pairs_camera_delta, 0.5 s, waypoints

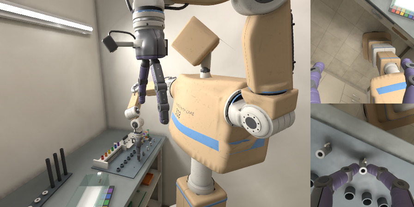R -107 351 1068, 2 97 23, 4 22 -97, 11, tips 0 -13 146, 0 14 147. L -9 5 349, 2 97 25, -33 -23 91, 126, tips 0 75 146, 0 -74 147. Base. Camera 646, -1 -97 -25

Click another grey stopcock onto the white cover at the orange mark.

R: position x=-11 y=-31 z=+13 grip=-11 thumb thumb_x=+0 thumb_y=+11 thumb_z=-5 index index_x=+0 index_y=-16 index_z=-7 | L: position x=+0 y=+0 z=+0 rotation rx=-0.1 ry=+0.0 rz=-0.1 | base forward=+0 left=+0 turn_left=+0.0
